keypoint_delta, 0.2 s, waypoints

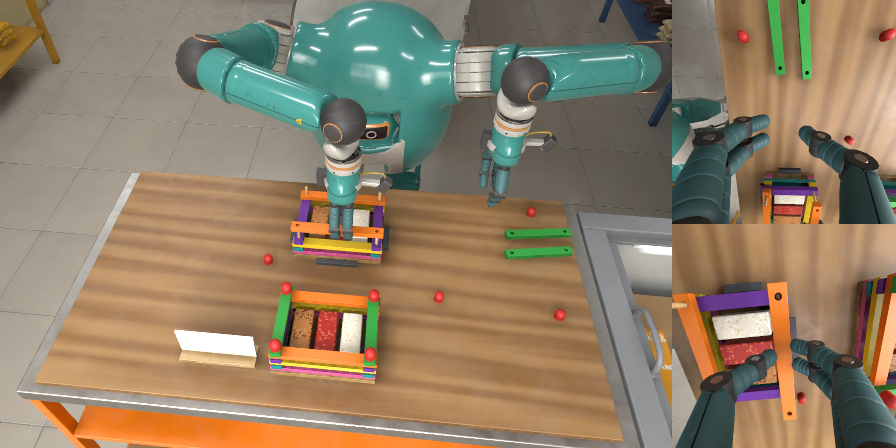R 18 735 656, 2 100 -3, -14 -3 -99, 14, tips 0 -16 146, 12 15 147, -12 16 146. L 294 691 708, 0 100 0, -11 0 -99, 31, tips 0 25 145, 12 -24 147, -12 -24 147. Base. Camera 839, 0 74 67, 100 0 0

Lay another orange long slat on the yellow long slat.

R500508500498500486502500514t500503499i500497499m500498499 L500500500500500496500500505t500500501i500499500m500500500
